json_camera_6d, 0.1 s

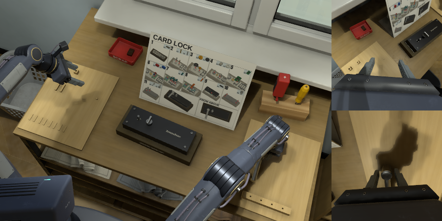R 365 169 1480, -1 49 87, 93 32 -17, 44. L -327 -130 1430, 51 21 84, 40 80 -44, 68. Base. Camera 1413, 1 -49 -87
{"right": {"position": [0.365, 0.169, 1.480], "rotation": [0.365, -0.810, 0.458, 0.931, 0.322, -0.173], "gripper": 0.044}, "left": {"position": [-0.327, -0.130, 1.430], "rotation": [0.760, -0.563, -0.324, 0.404, 0.800, -0.444], "gripper": 0.068}, "base": [0.000, 0.000, 0.000]}

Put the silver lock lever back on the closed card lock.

{"right": {"position": [0.365, 0.171, 1.484], "rotation": [0.365, -0.811, 0.457, 0.931, 0.321, -0.173], "gripper": 0.044}, "left": {"position": [-0.327, -0.130, 1.430], "rotation": [0.760, -0.564, -0.324, 0.404, 0.800, -0.444], "gripper": 0.068}, "base": [0.000, 0.000, 0.000]}
